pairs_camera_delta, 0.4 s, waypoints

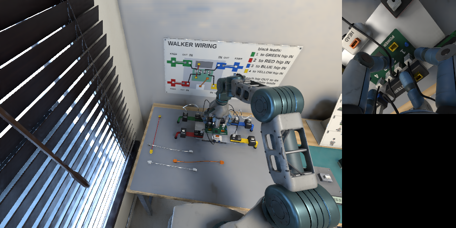R 247 46 906, 0 67 75, 14 -74 66, 21, tips 0 -26 158, 49 0 158, 0 14 157, -77 0 157. Base. Camera 806, 0 -66 -75

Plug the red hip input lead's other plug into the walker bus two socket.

position x=+0 y=-15 z=-15 rotation rx=-0.1 ry=+0.0 rz=+0.0 grip=+7 thumb thumb_x=+0 thumb_y=+0 thumb_z=+0 index index_x=+0 index_y=+0 index_z=+0 middle middle_x=+0 middle_y=+6 middle_z=+3 ring ring_x=+0 ring_y=+0 ring_z=+0 | base forward=+0 left=+0 turn_left=+0.0
